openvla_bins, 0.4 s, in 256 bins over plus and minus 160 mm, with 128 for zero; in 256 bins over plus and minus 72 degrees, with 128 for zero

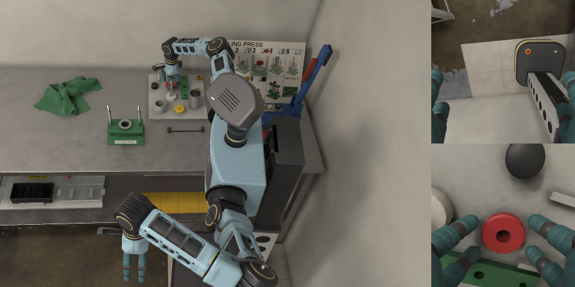R -217 -293 2035, -11 62 78, -41 -74 53, 46, tips 18 -31 131, 19 32 131, -19 31 131, -19 -32 131. L -204 289 1107, -10 62 78, 2 -78 63, 112, tips 19 66 131, 19 -66 131, -19 -66 131, -19 66 131. Base. Camera 1450, 10 -62 -78

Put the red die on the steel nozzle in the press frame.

128 131 131 128 128 128 95 128 127 128 128 129 128 128 129 128 128 127 128 128 128 128 128 128 128 255 128 128 128 128 128 128 128 128 128 128 128 128 128 128 128
